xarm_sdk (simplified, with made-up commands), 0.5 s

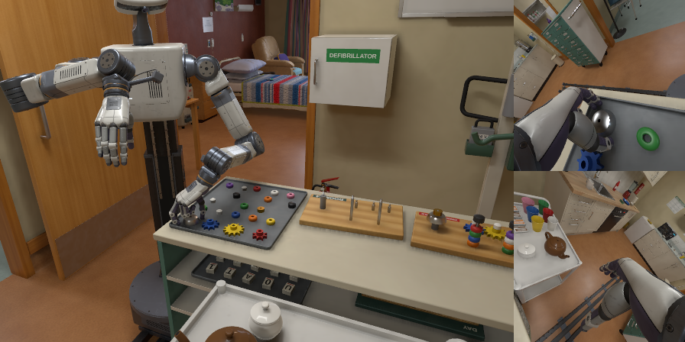R 624 20 330, 0 0 -100, 100 0 0, 96, tips 15 -12 123, 21 106 124, 4 106 125, -13 107 122, -28 104 102. L 428 140 18, 0 0 -100, -27 96 0, 66, tips 15 -6 124, 23 -87 125, 7 -87 125, -10 -40 66, -22 -39 60. Base. Camera 1531 250 640, -92 10 -39, 11 99 -2
right.set_servo_cartesian([624.3, 20.4, 329.6, 180.0, 0.0, 90.0])
right.set_gripper_position(850)
right.move_thumb(14.9, -12.0, 123.1)
right.move_index(21.1, 105.6, 124.2)
right.move_middle(3.9, 106.3, 125.3)
right.move_ring(-12.5, 106.7, 121.6)
right.move_little(-28.1, 104.4, 102.2)
left.set_servo_cartesian([428.0, 140.4, 18.1, -179.9, -0.1, -164.6])
left.set_gripper_position(587)
left.move_thumb(14.7, -6.0, 124.5)
left.move_index(23.5, -87.3, 125.1)
left.move_middle(6.6, -87.4, 124.8)
left.move_ring(-9.8, -39.9, 65.7)
left.move_little(-21.5, -38.9, 59.8)
base.move(0.0, 0.0, 0.0)

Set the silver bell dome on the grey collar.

right.set_servo_cartesian([624.6, 20.6, 329.4, 180.0, 0.0, 90.0])
left.set_servo_cartesian([427.6, 140.9, 16.5, -180.0, -0.2, -164.6])
left.set_gripper_position(438)
left.move_thumb(14.7, -13.4, 124.5)
left.move_index(23.4, -76.2, 125.2)
left.move_middle(6.6, -80.3, 125.4)
left.move_ring(-9.8, -40.1, 65.5)
left.move_little(-20.9, -39.5, 59.3)
